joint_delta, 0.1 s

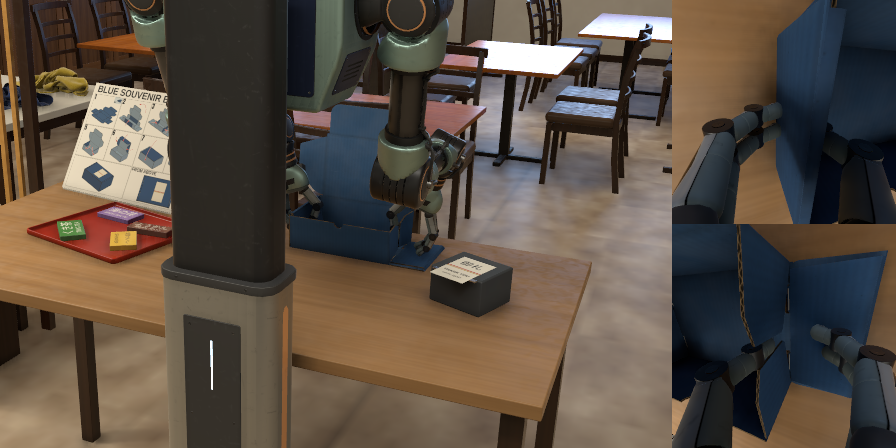R joints 9 -6 82 15 -87 90, 484 -111 40, 7 36 -93, 2 -93 -36, 41, tips 0 -18 146, 12 34 146, -12 47 145. L joints 10 -5 81 12 -86 89, 487 134 29, 8 -30 -95, -3 -96 30, 13, tips 0 22 143, 12 -9 144, -12 -9 144. Torso joints 840. Base. Camera -1281 -653 715, 88 35 -33, 38 -92 3

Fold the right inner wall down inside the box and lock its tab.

R500495469485528494493t500502499i500495500m500493501 L504500491504504500487t500479491i500518491m500520490 T499 B500500500
